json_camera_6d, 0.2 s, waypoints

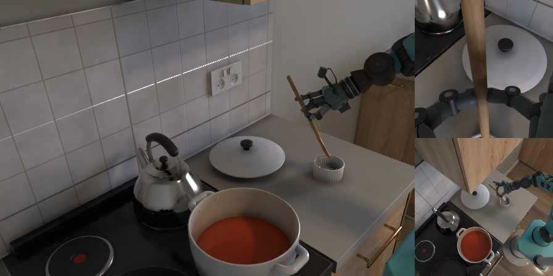R 276 -67 1061, -78 50 39, 9 -52 85, 5, tips 0 -12 107, 19 73 119, 0 7 109, -19 65 122. Camera 693, -5 -86 -50
{"arm": {"position": [0.276, -0.067, 1.061], "rotation": [-0.622, -0.694, -0.363, 0.088, -0.522, 0.849], "gripper": 0.005, "thumb": [0.000, -0.012, 0.107], "index": [0.019, 0.073, 0.119], "middle": [0.000, 0.007, 0.109], "ring": [-0.019, 0.065, 0.122]}}

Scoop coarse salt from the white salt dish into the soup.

{"arm": {"position": [0.272, -0.047, 1.074], "rotation": [-0.622, -0.694, -0.361, 0.089, -0.522, 0.848], "gripper": 0.000, "thumb": [0.000, 0.002, 0.097], "index": [0.019, 0.074, 0.118], "middle": [0.000, -0.018, 0.086], "ring": [-0.019, 0.065, 0.122]}}
